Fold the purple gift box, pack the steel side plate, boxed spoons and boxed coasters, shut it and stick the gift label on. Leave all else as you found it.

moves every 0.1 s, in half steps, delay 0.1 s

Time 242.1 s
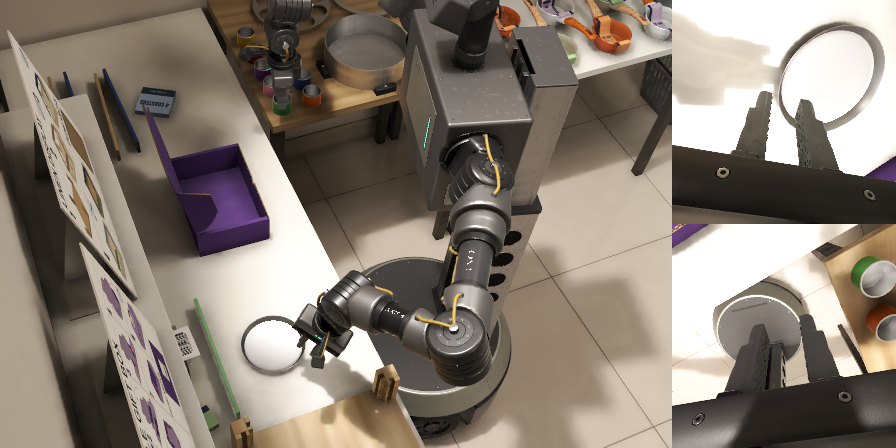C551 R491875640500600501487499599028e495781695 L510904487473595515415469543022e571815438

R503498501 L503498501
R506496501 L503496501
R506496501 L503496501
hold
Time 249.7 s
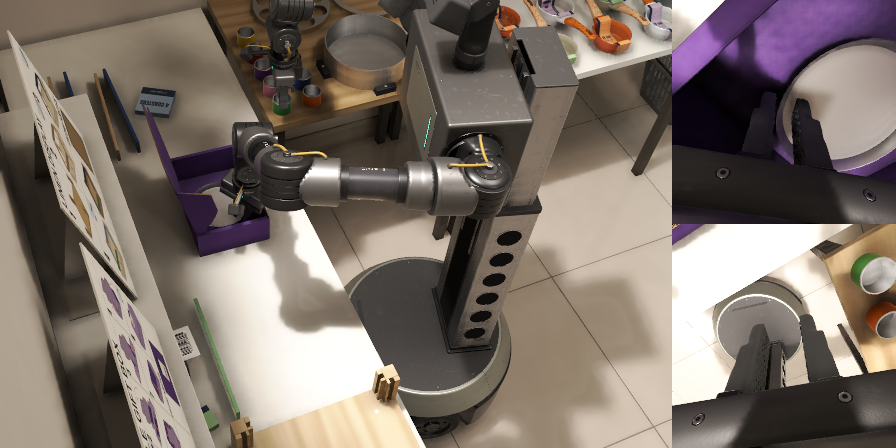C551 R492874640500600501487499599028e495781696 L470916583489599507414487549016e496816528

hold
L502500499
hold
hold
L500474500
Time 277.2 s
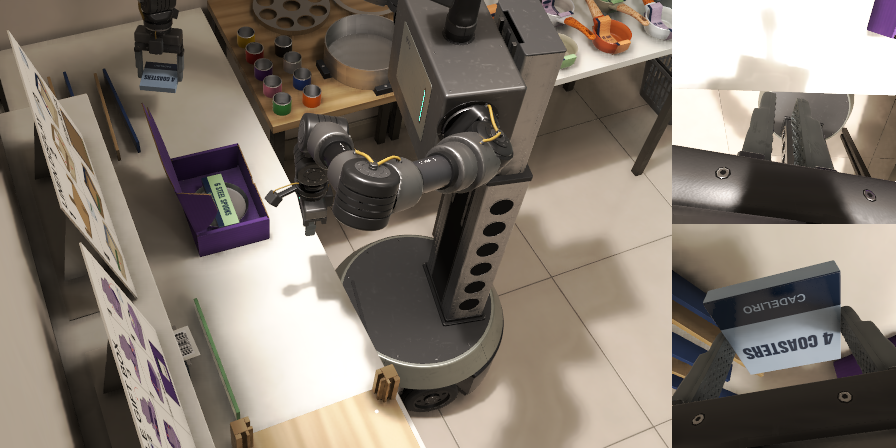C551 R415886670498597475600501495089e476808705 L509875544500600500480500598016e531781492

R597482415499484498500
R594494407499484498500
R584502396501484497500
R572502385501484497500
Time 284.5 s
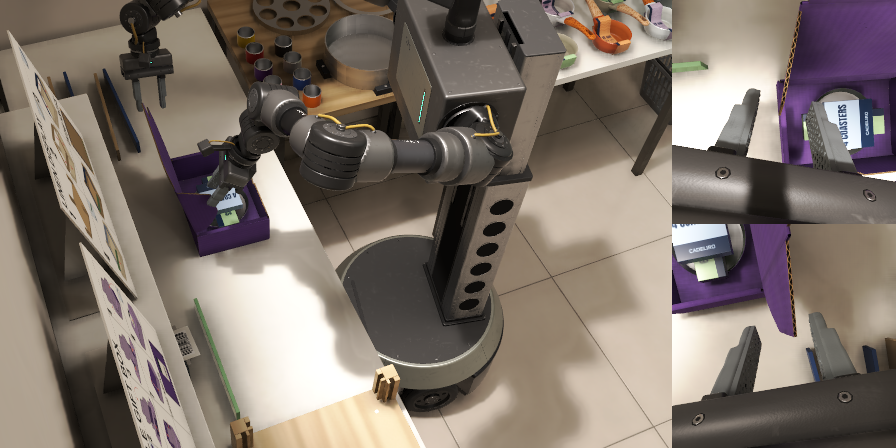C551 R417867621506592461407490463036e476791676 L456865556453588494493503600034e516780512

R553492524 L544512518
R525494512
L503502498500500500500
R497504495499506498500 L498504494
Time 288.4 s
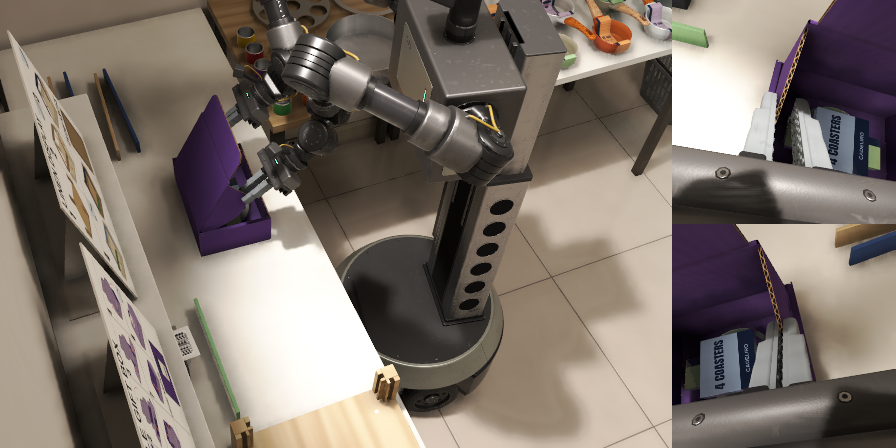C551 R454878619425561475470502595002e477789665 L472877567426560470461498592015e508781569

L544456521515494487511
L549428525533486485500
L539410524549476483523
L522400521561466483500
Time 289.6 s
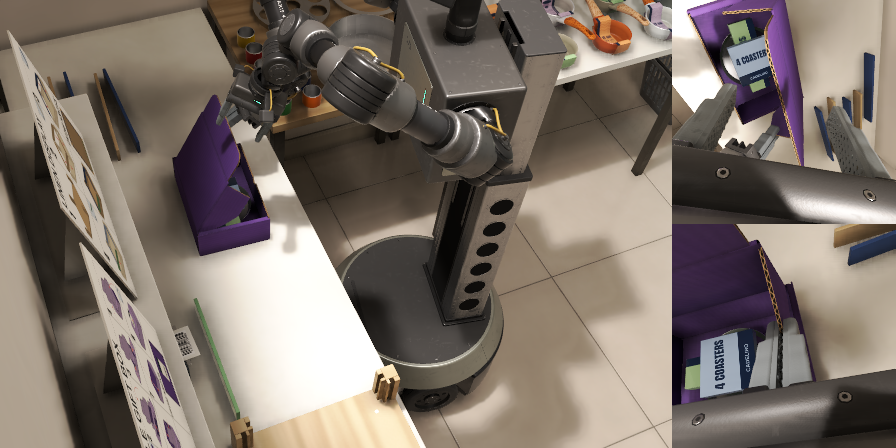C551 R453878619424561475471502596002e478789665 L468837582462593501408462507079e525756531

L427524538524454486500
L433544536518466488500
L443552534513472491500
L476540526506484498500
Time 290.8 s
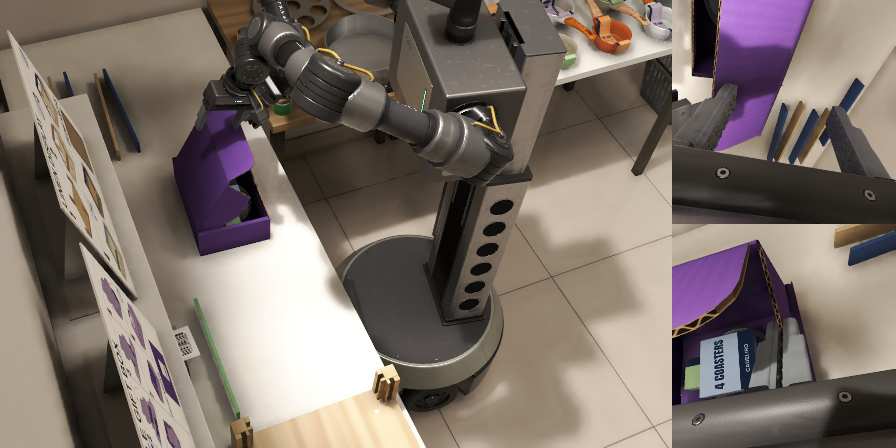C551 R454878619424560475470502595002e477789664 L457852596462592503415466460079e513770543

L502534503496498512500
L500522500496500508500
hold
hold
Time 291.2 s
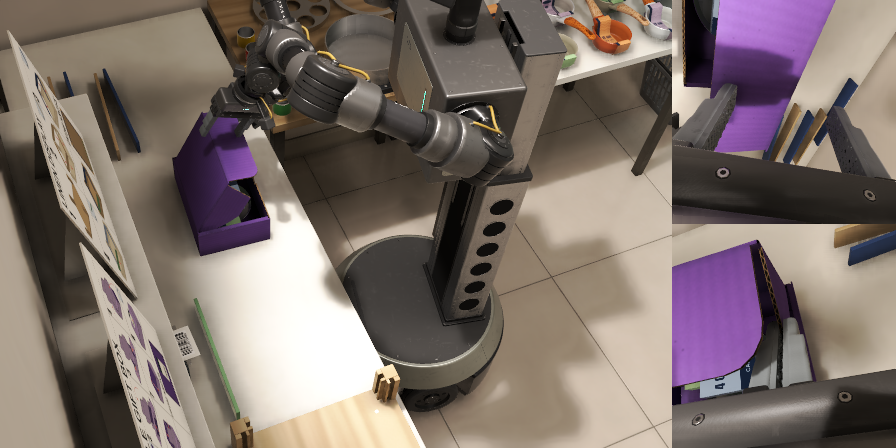C551 R454878619424560475470502596002e477789665 L458858596455589500418459460079e511772545

R500502500501500497513
hold
hold
hold
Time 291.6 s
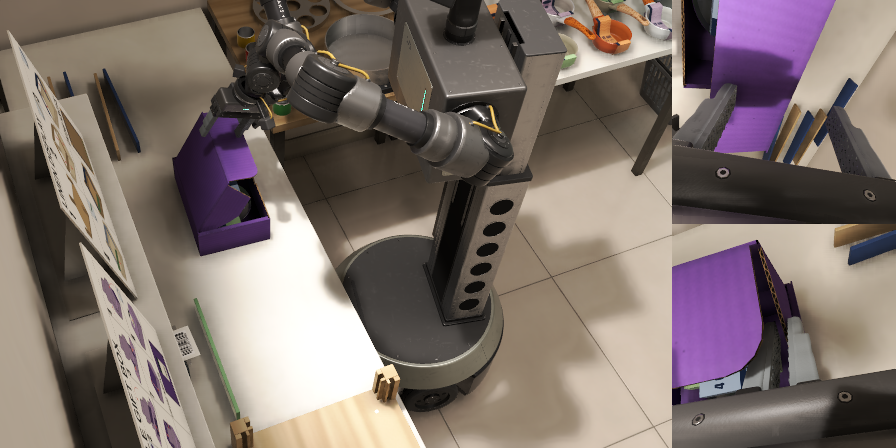C551 R453878619425561475470502595015e477789665 L458858596455589499418459460079e511772545

hold
R508492504499498498500
R521482517499496496492
R516482530497494485500e501478587
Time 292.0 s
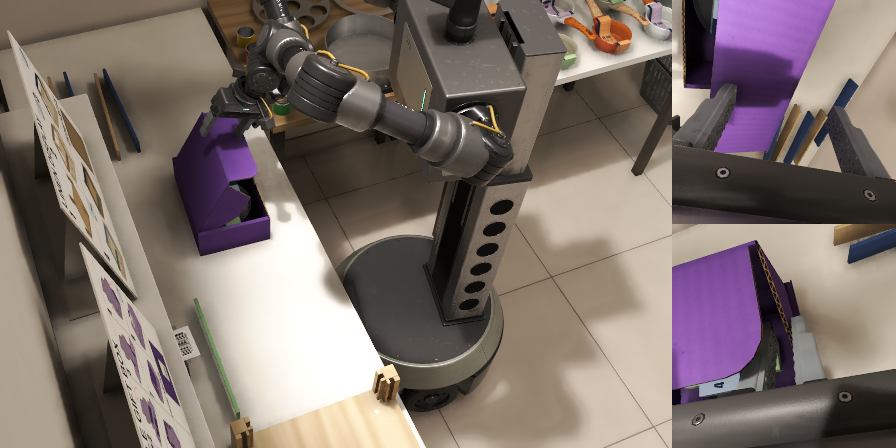C551 R454878619425561475470502595015e477789667 L458858596455590499418459460079e511772545

R495490539494494473500e496502675
R471496542490492461495e506528714 L500504500
R442508525493488447500e515542681 L506514505
R420516499496484437500e511540604 L515522507498502504500
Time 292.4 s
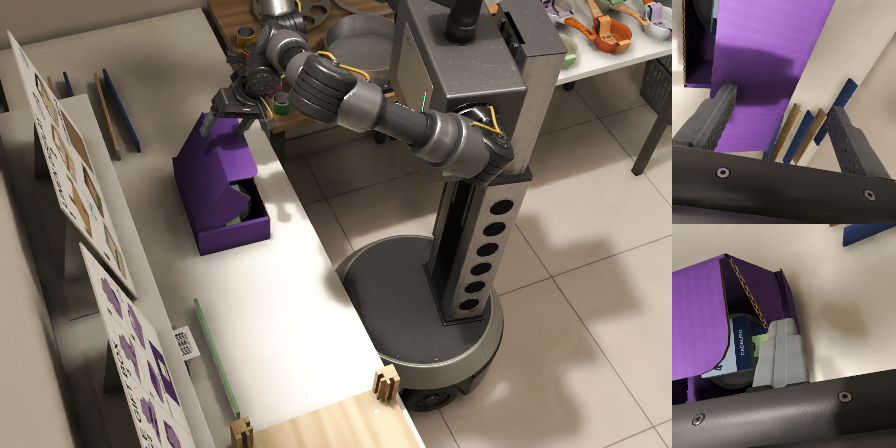C551 R454876626437572470468511594000e478788694 L459858596455589499418459460079e511772545

R413524472496482435500e494536519 L519524506499502506500
R416528458499484438500 L518524505499502506500
R427534450500486444500 L517522503
R446536445502486453500e475530379 L514522503
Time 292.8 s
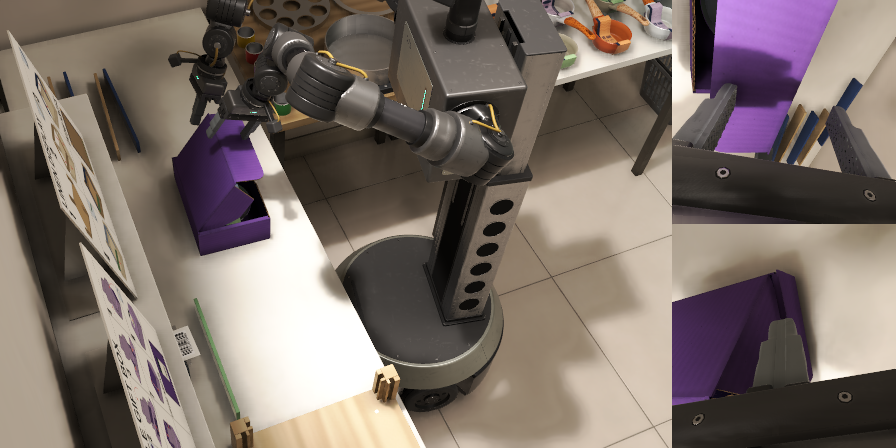C551 R438880623476590464466527590000e477795701 L462862598453588499419456461079e510773546

R459538443501486458500e482536360 L514520503
R467536440501488466500 L512518504498502504500
R477540441501492473500 L511518502
R482544442500492476500 L511520502
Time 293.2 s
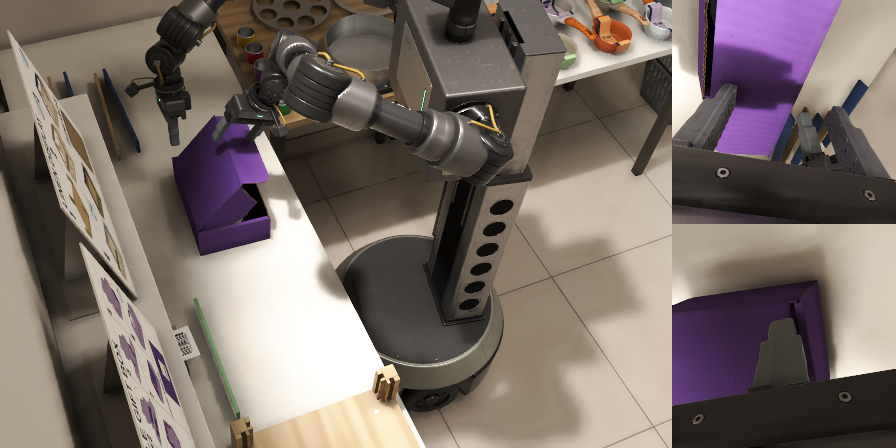C551 R428887612508593464467537587000e473803675 L465865599452588499419456462079e509775548

R492548442500494483500 L511524502498500501500
R504552439 L514526503
R517552454501500497500 L511522502
R521540478 L507512503498500501500
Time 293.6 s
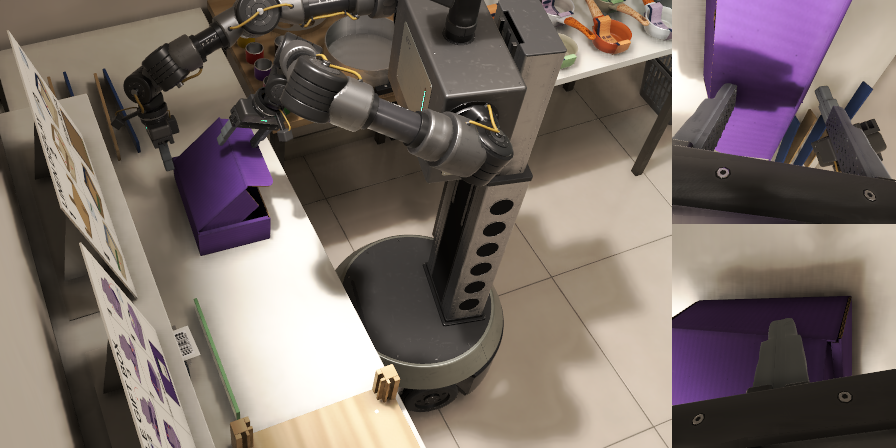C551 R427897600521591465468540586000e477818649 L467870600451587499419455462079e508777550

R517524496 L497518499501502494500
R508510502 L493538497506504481500e489528474
L485554493512506468500
L479556490514506464500
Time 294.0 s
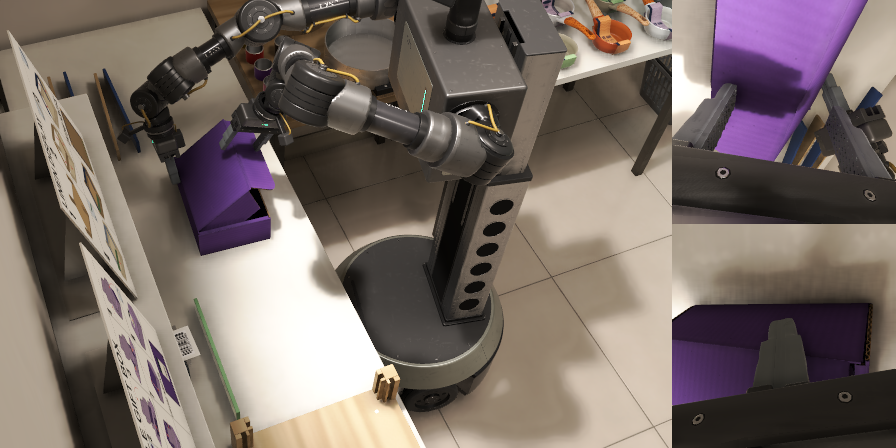C551 R430902597521591465468541586000e477821648 L468874600456590501417460462079e506780548

L475554488512506465500
L472548488512506468500
L473538489509506474500
L476530490507504485500
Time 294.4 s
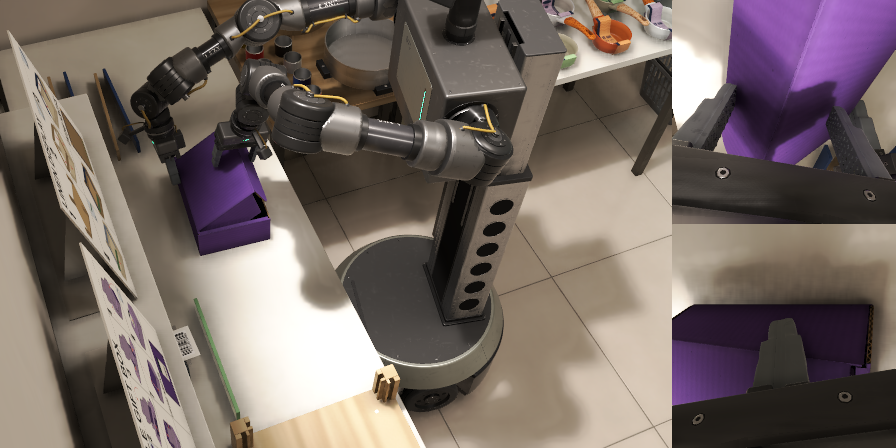C551 R430903597521591465469540586000e477821649 L464885599480597511408486463079e503791542

L485526493502502499500
L498526497497498509500
L508526502496498512500
L515526504495498511500
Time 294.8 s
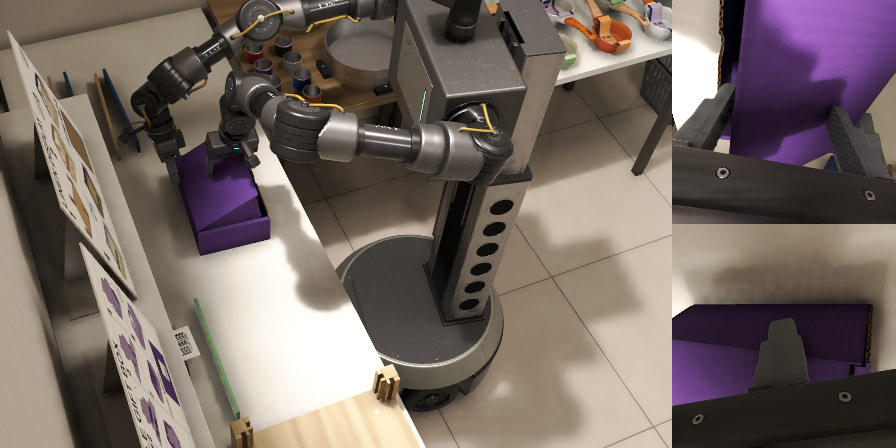C551 R430902597521591465469540586000e477821649 L461889598484598513407490464079e502796541

L515520504497498507500
hold
hold
hold
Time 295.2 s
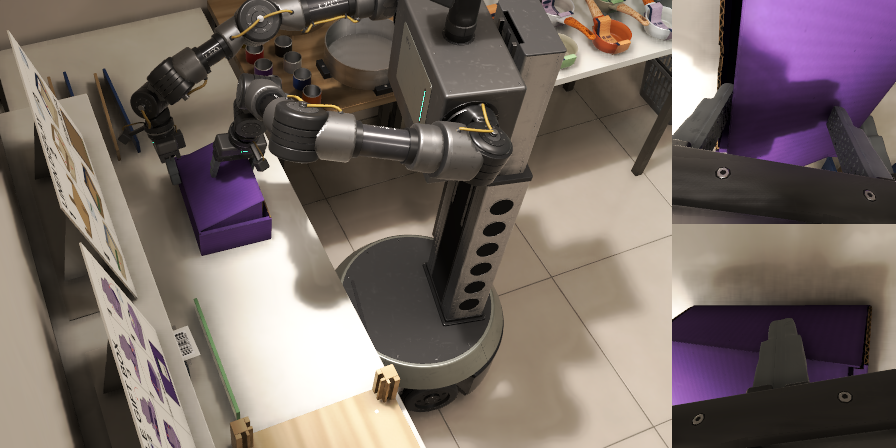C551 R430903597522591465469541586000e477821649 L463892598477597510408482464080e501797542

hold
L516512506499498506516e498500508
L530522511496496512526e498500518
L533530513495498511500e496508519
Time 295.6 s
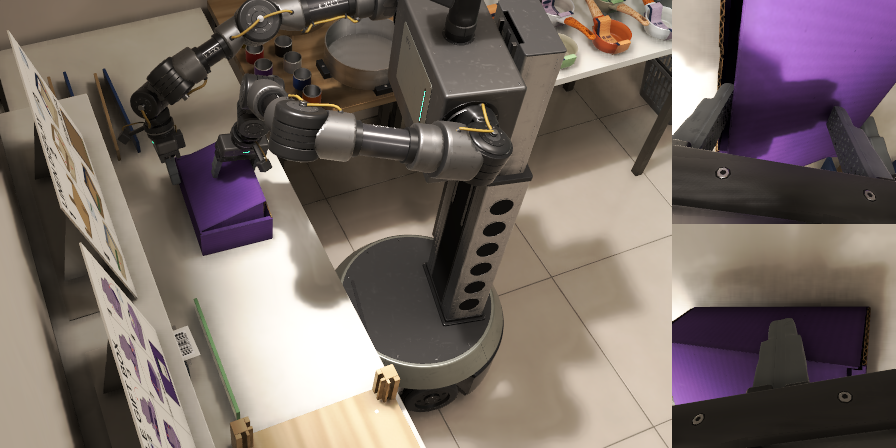C551 R430903597522591465469540586000e477821649 L465894599474596508409479464080e501796542

L527530511499498506500
L517536508499498503500
L511546505
L505552504498500501500
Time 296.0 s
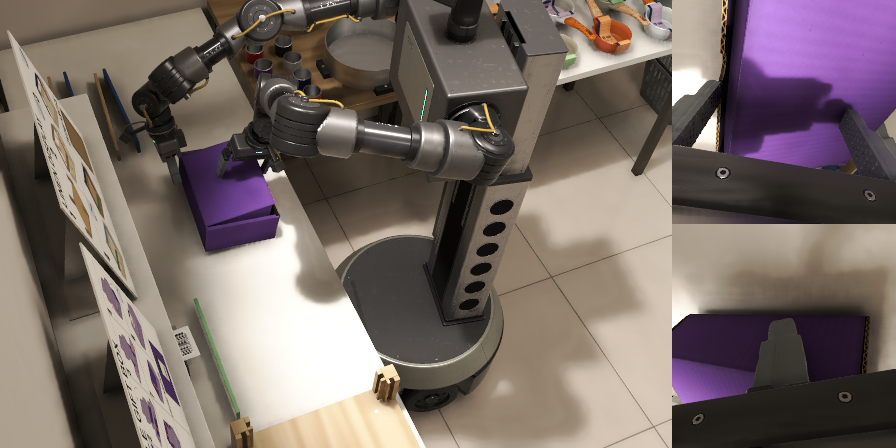C551 R431902597521591465468540586000e477821649 L469895600469595507411473463104e501797545

L500556500
L493556497
R492506498
R490508500 L490506500499500498500
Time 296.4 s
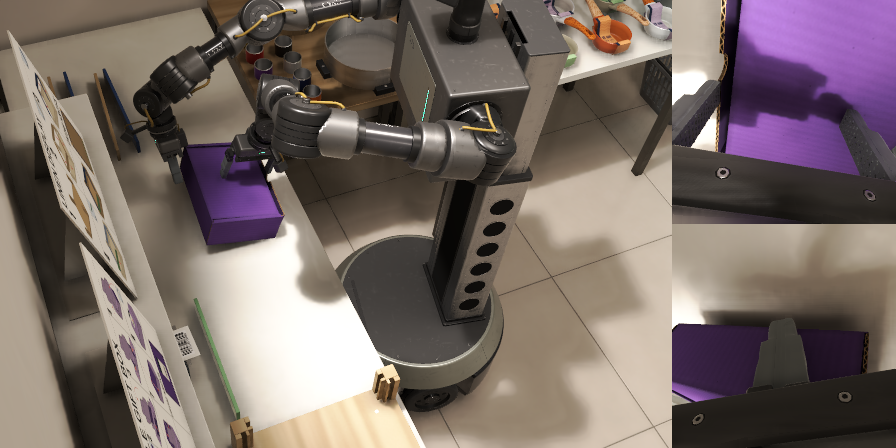C551 R432902597521591465468540586000e477821649 L471896601471596508410476463105e501798545

L492506498500500500500
hold
hold
hold
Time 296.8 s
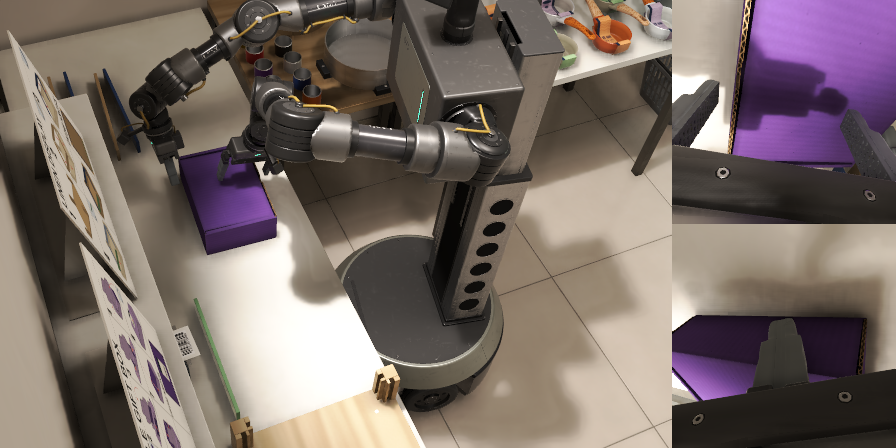C551 R430903597522591465469541586000e477822649 L470898601473596508410478463106e501799544

R503496501 L501492502
R492484498 L501478502
R484462499500500500510 L503458501500500500497
R488430508501500502506 L509438492501500502497
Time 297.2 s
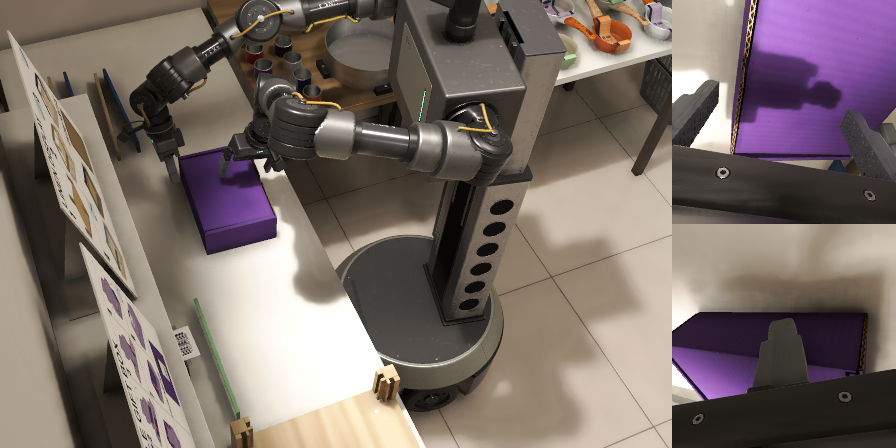C551 R429901597522591465469540586000e477821648 L470894601472596508410477463106e501797544

R500408522504502502519 L509432474501500504490e520444469
R523394540509504503500 L503452433501502512500e524456433
R549394554513506505534 L491480392500504517491e528482391
R570408566517506508500 L489498367502504521500e535502367
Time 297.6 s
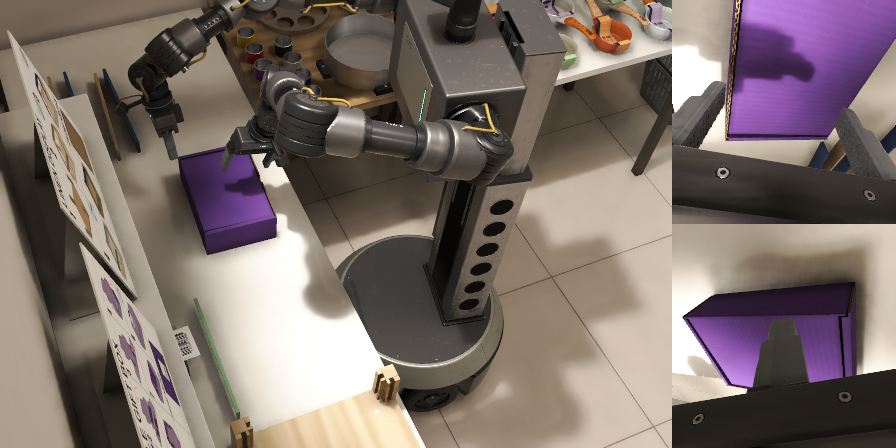C551 R431882603519593468470536588000e476807654 L471883592467594509411472463089e505788537

R584432576517506508539 L487500361502504521492e547510359
R594464588519506506500 L488500363502504521500e558518358
R604490599517506508522 L488500363502504521491e571526357
R609506602518508509500 L488500363501504523500e585534359
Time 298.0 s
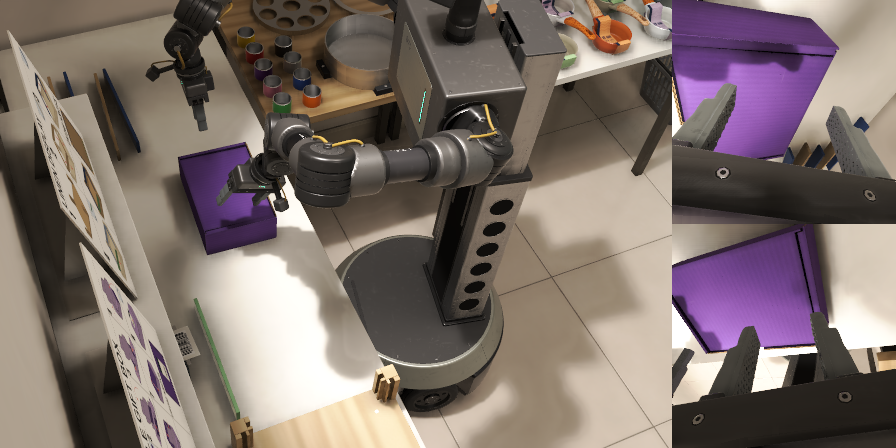C551 R448870618512597479472523593052e476789679 L468883565454588511415460466072e513789510

R609512602518508509511e521476597 L487500361501504523491e600542363
R609512600519508506500e525478582 L487500361501504523500e607550373
R611512601519508506512e524482571 L488500363502504521492e617554388
R612514603519508506500e524486564 L487500361502504521500e622554402
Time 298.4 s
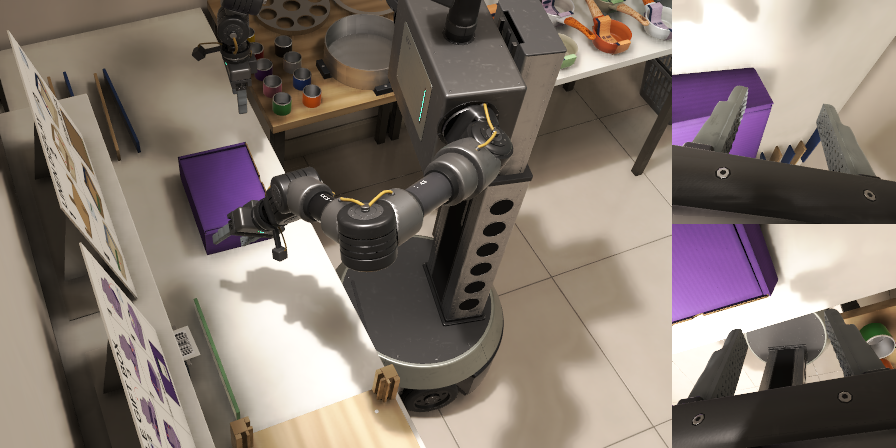C551 R470872638504599491476510597075e481784700 L466883537441580514421447467055e532797482

R603512597516506506500e522486550 L487500364501506523491e620552420
R567510563511504505500 L488504365501506523500e611558436
R528504527506502501500 L487512368501504523500e600566451
L488542380501504523500
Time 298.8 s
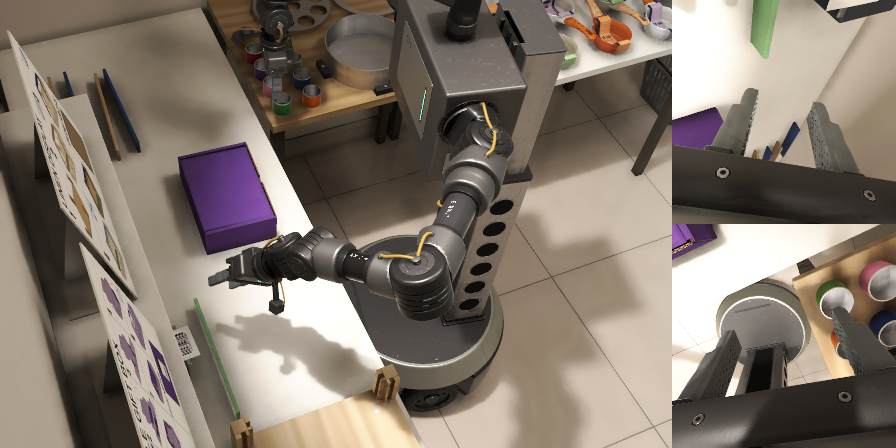C551 R486874654498600499480500598080e485781711 L463883510430570517429437469044e556808465

L490568400500504522500
L495554440500502514500
R501502502 L498520479
L499500503
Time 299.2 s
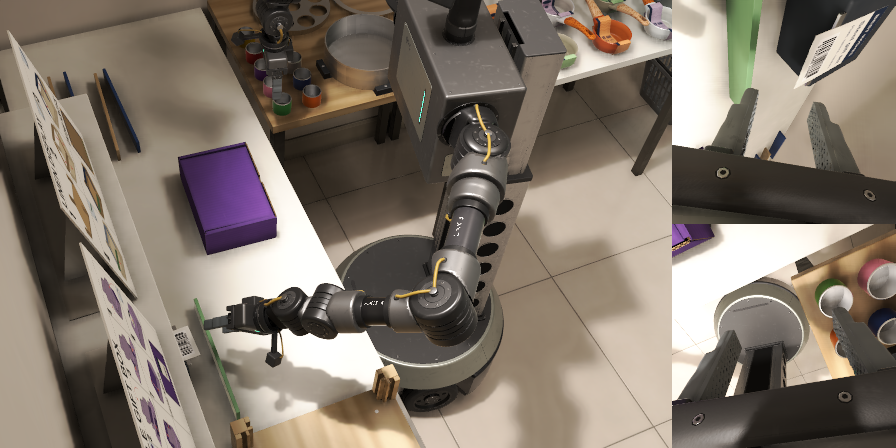C551 R486874654500600500480500598080e485781710 L461893492423561519436429470044e567820461

hold
hold
hold
L482512491
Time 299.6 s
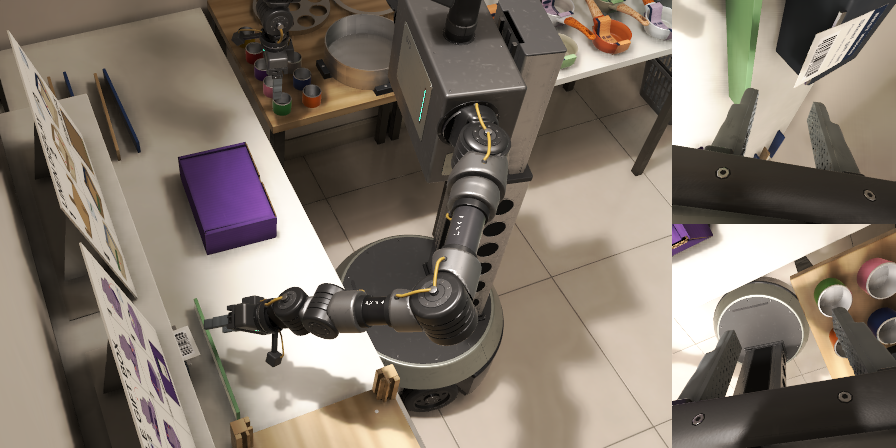C551 R486874654500600500480500598080e485781710 L461893493423561519437429470044e567820461

L466520482
L456522479
L460518481
L466512482
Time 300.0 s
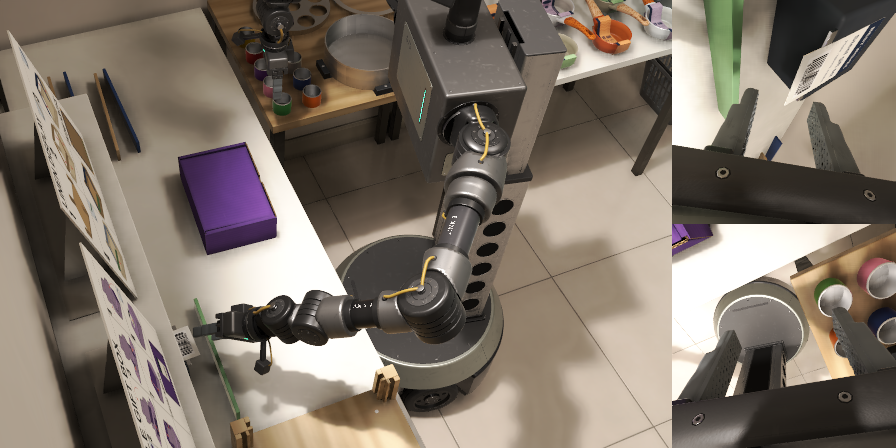C551 R486874654500600500480500598080e485781710 L455897489423561519436429470044e562822462

L470506484500500500486
L479498490
L489494495500500500472
L496490498
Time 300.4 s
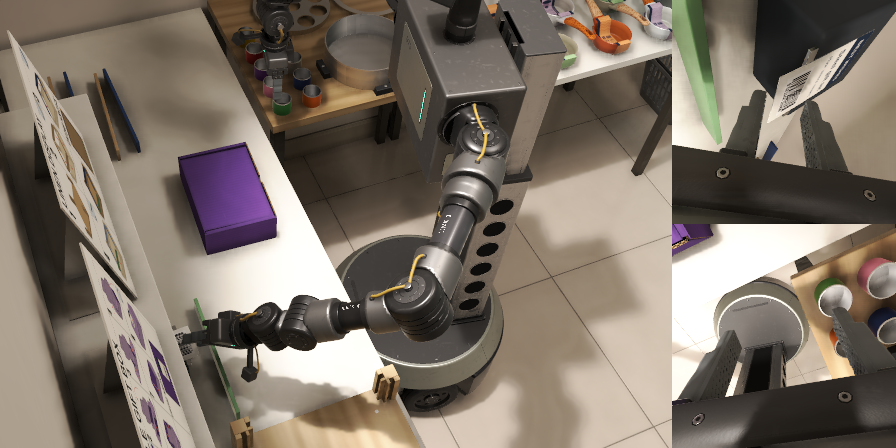C551 R486874654500600500480500598080e485781710 L450898487423561519436429470024e557823464

L496488498499498503482e496492501
L492492496
L485494493
L492510496501500497500
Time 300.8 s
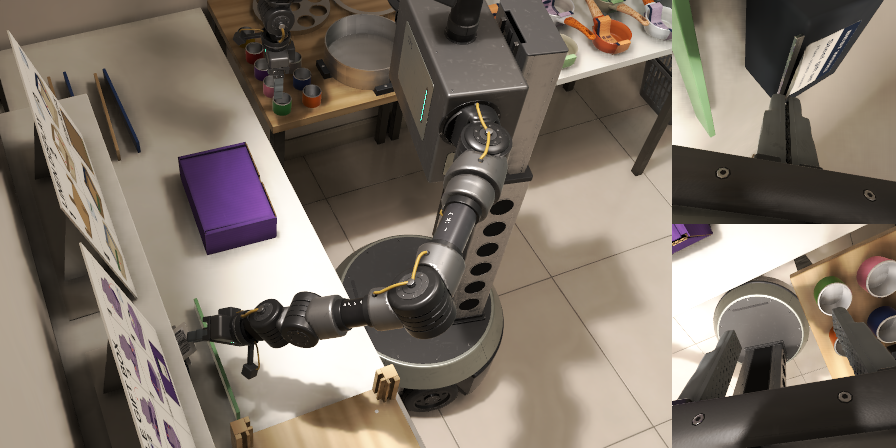C551 R487874654499600500480500598080e485781710 L449894487422559519438428470001e557822464

hold
hold
hold
hold
L496506498
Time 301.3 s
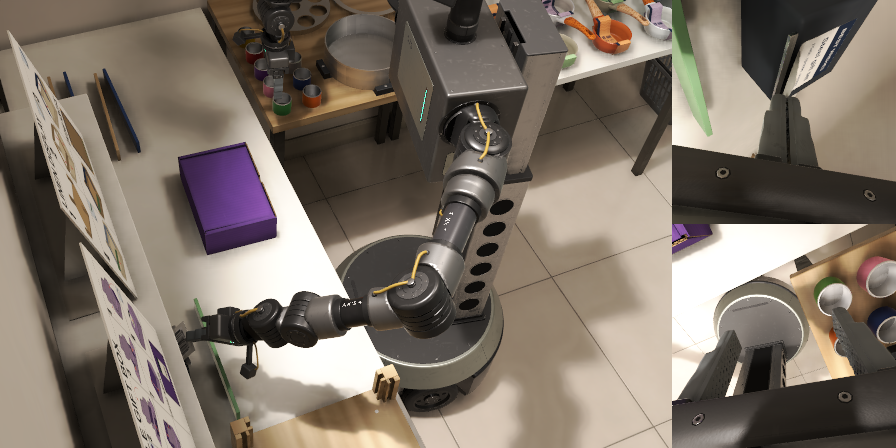C551 R487874654499600500480500598080e485781710 L449894486422559519438427470000e557821464

L494494499
L491478497
L487464495
L485456493
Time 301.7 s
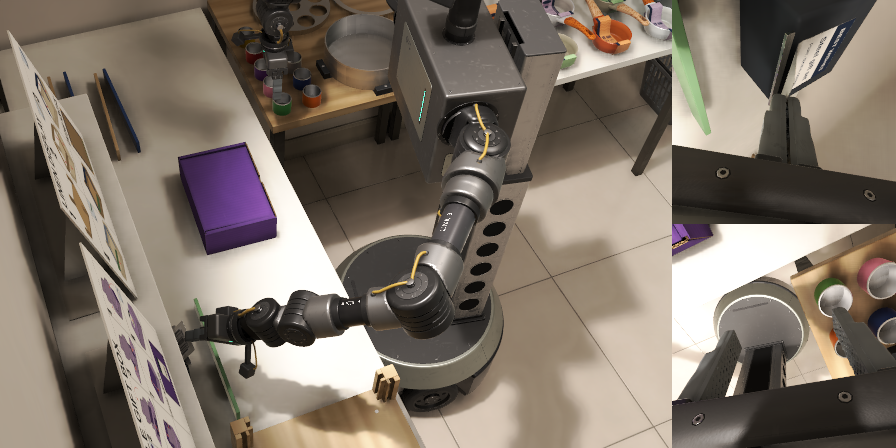C551 R486874654500600500480500598080e485781710 L448892486423560519437428470000e557820464

L484452494
L483450492
L482444491
L488436493e501464502
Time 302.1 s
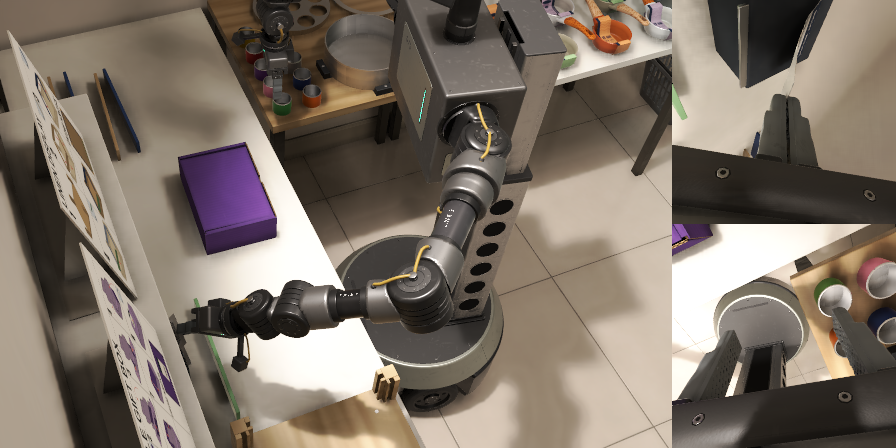C551 R486874654500600500480500598080e485781710 L445883485423560519437428470000e556816465

L494432499
L499454503
L500482500
L502500499
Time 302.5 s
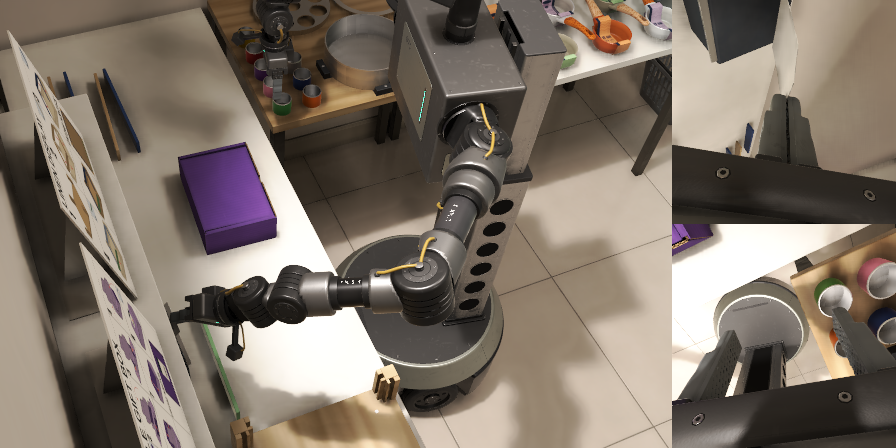C551 R487874654500600500480500598080e485781710 L443871484422560519437428470000e557810465

hold
hold
hold
hold
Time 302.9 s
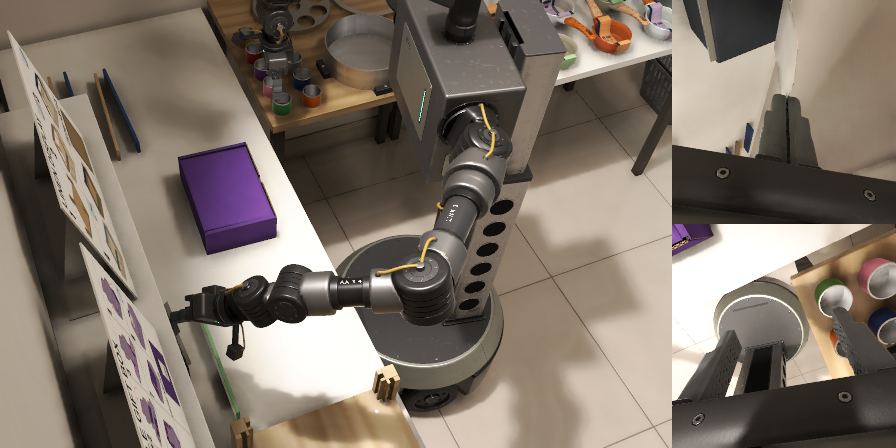C551 R486874654500600500480500598080e485781710 L443871484423560519437429470000e557810465

hold
L500500500
hold
hold
L506456537500502500500
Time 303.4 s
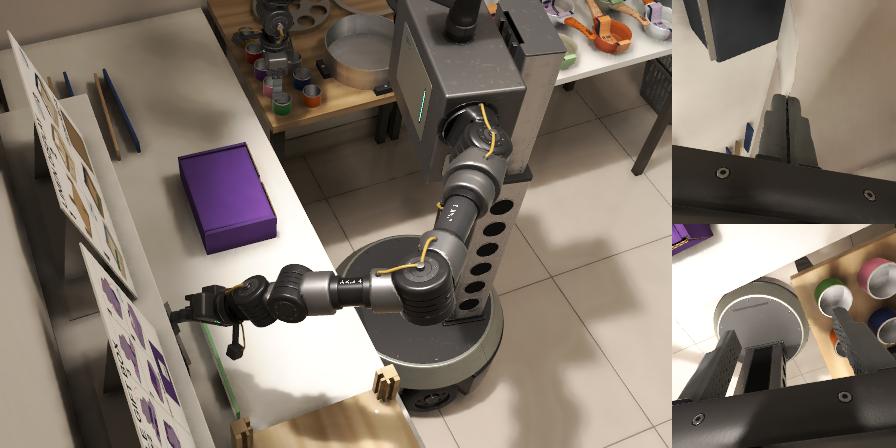C551 R486874654500600500480500598080e485781710 L443871484423560519437429470000e557810465

L511418573
L515410604500504500500e500450507
L519438616e489454512
L518466628
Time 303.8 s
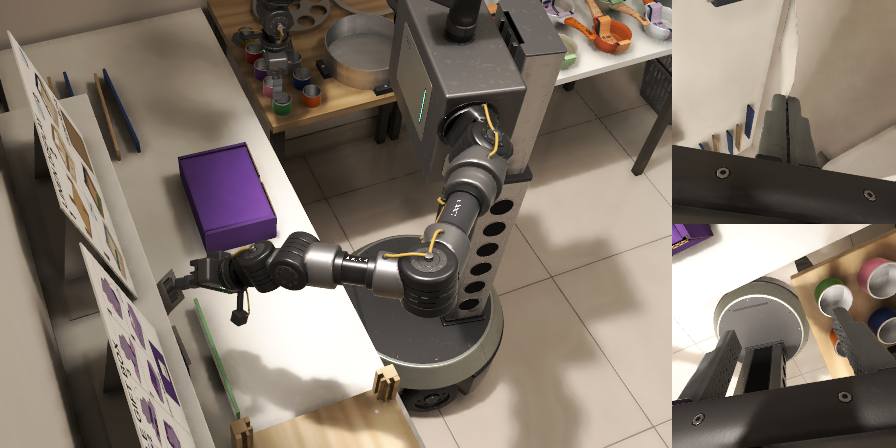C551 R487874654500600500480500598080e485781710 L446857499423560520436429471000e558804465

L519488637500504500500
L520500639
L521502643500504500500e435472542
L521500643
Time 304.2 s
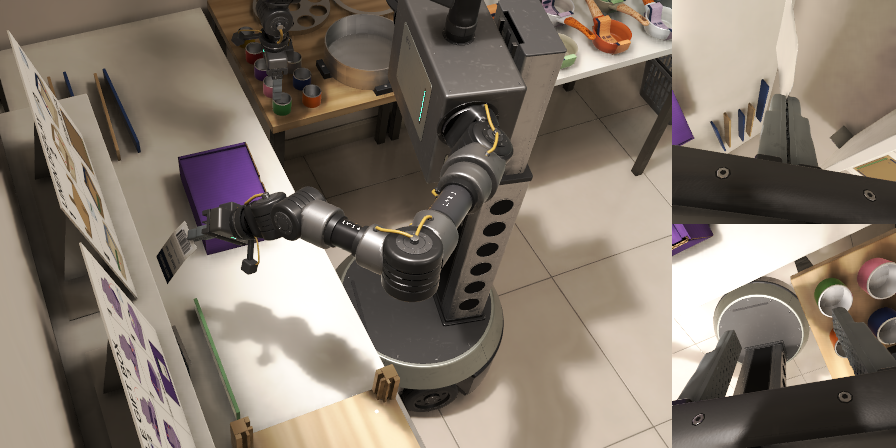C551 R486874654500600500480500598080e485781710 L450855526423560521436429472000e551799469

L521500643499504498500
L521500643e412462580
L521500643500504500500e410456595
L519500642500504500500e412454609
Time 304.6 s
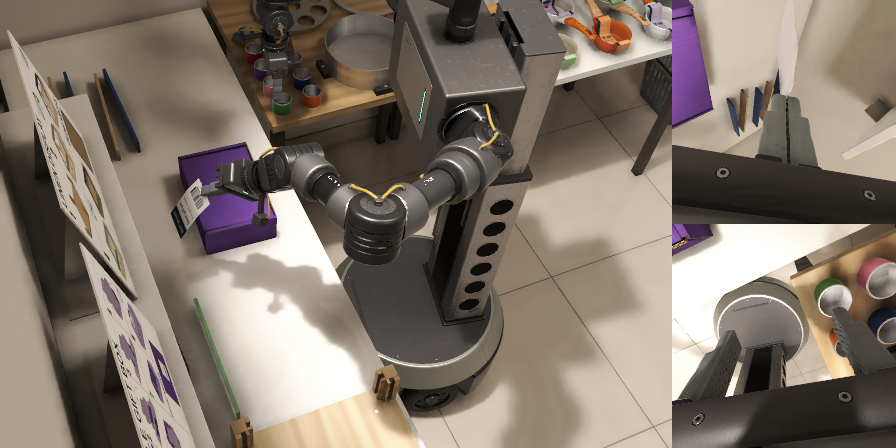C551 R486874654500600500480500598080e485781710 L454855555424561523435429474000e535792482

L521504641500504500500e415460624
L519518635e419474630
L519540623500502500500e426498628
L516570608500504500500e430530621
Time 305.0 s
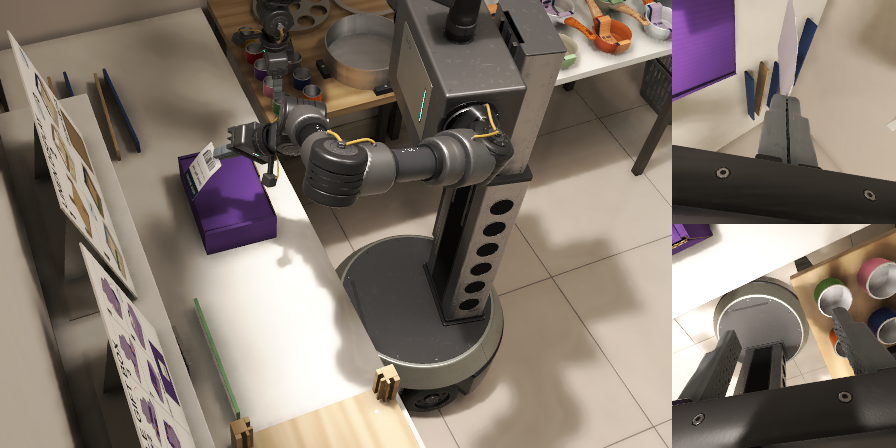C551 R486874654500600500480500598080e485781710 L458857582424561524435429475000e518784506

L513588590
L508566555
hold
L503500501
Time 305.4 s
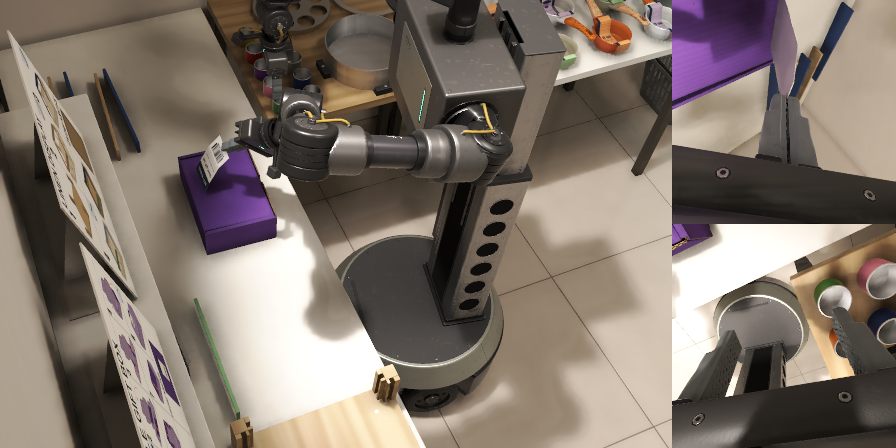C551 R486874654500600500480500598080e485781710 L460871598425561525434429476000e506792527

L503498498
hold
hold
hold
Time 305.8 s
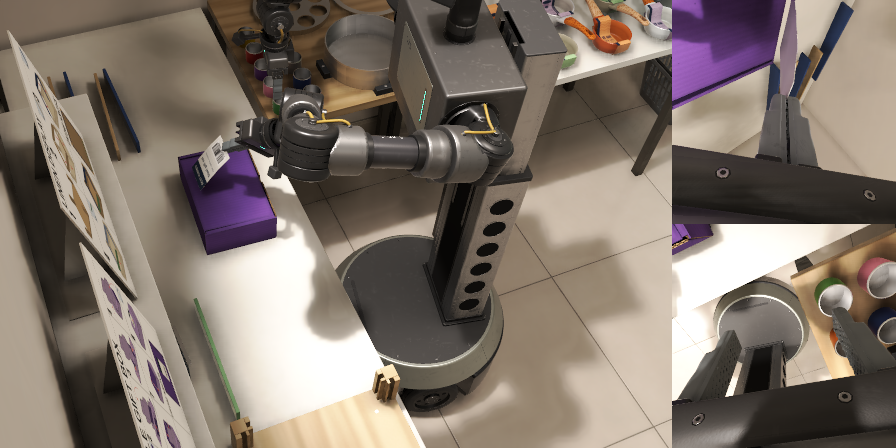C551 R487874654500600500480500598080e485781710 L461871597425561526434429476000e506792527

L499502498
hold
L499500498
hold
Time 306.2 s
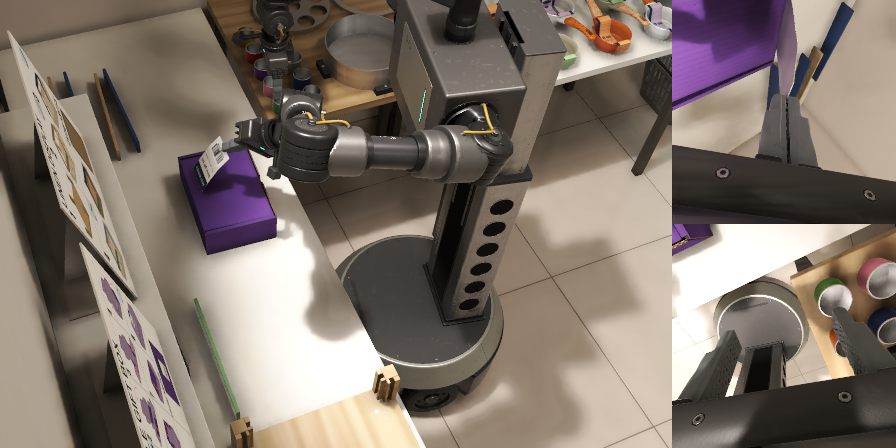C551 R487874654500600500480500598080e485781710 L460871597425561526434429476000e506792527

hold
hold
L502520499
L502538499
L499540498
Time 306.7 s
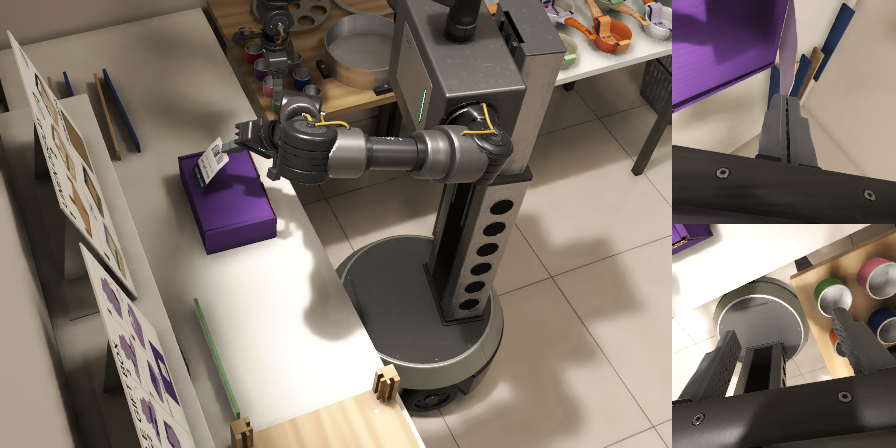C551 R487874654500600500480500598080e485781710 L460873597425561526434429476000e505793526

L500528500
L509526503
L521528510
L527532511e492518520
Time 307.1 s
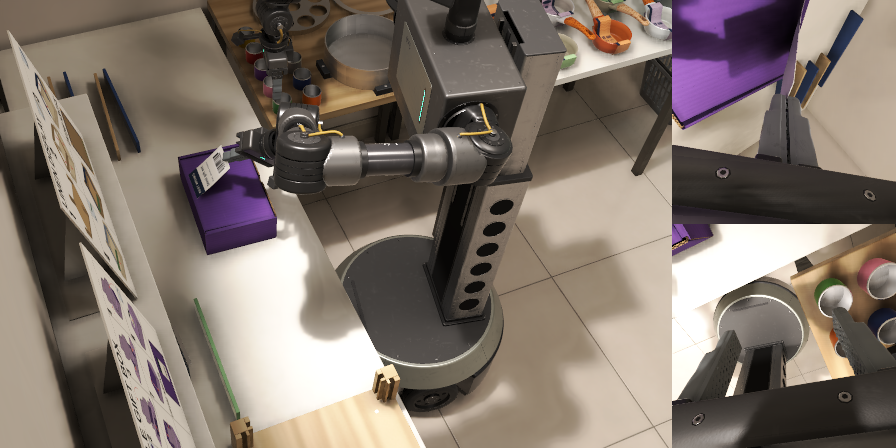C551 R486874654500600500480500598080e485781710 L461880598425561526434429476000e504800526

L526536509e492522520
L523538509e492530517
L522542507e493536515
L518542505e496540508
